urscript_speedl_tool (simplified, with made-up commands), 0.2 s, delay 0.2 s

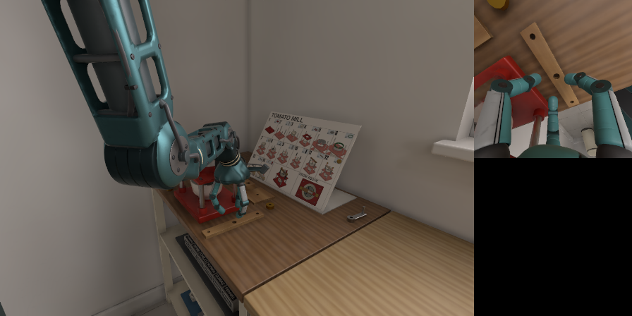R -17 368 632, 0 100 0, -44 0 -90, 45, tips 0 -32 152, 27 15 153, -27 15 153. Base. Camera 420, 0 32 95, 100 1 0

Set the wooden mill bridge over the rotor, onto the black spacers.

speedl(in_tool([-0.005, -0.004, 0.073, 0.00, 0.00, 0.00]), a=5)
rq_move(176)
set_thumb([0.000, 0.000, 0.000])
set_index([0.000, 0.000, 0.000])
set_middle([0.000, 0.000, 0.000])
set_base([0.000, 0.000, 0.00])
